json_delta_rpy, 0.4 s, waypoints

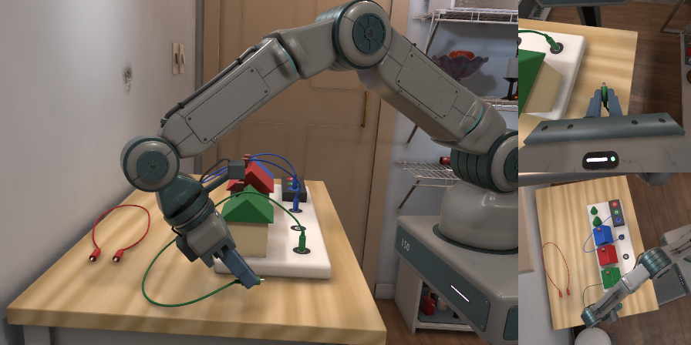R 533 145 44, -62 -6 -78, -10 99 0, 12. Base. Camera 608 735 352, -14 -96 -24, -99 13 5

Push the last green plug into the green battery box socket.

{"arm": {"position": {"x": -9.4, "y": -16.8, "z": 141.6}, "rotation": {"roll": 2.2, "pitch": -18.4, "yaw": -0.4}, "grip": 0.00}, "base": {"forward": 0.3, "left": 0.0, "turn_left": 0.0}}
